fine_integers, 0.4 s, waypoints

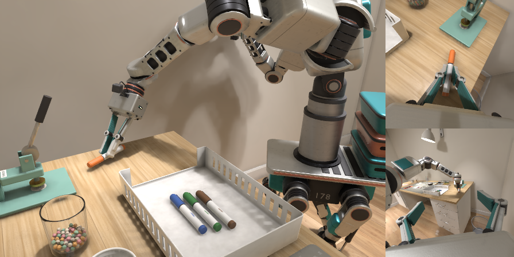R 468 -105 293, 21 98 -7, 98 -21 7, 144. L 713 556 34, 22 61 -76, 94 -34 0, 15. Camera 286 1286 458, 21 -89 -40, -97 -23 0
46757,-10488,29289,-13907,-12079,-13758,14387,71262,55552,3353,-21483,-15095,-7937,1542

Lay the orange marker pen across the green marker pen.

46713,-10509,29316,-13904,-12082,-13764,14393,68393,57137,11345,-22135,-14408,-8196,0
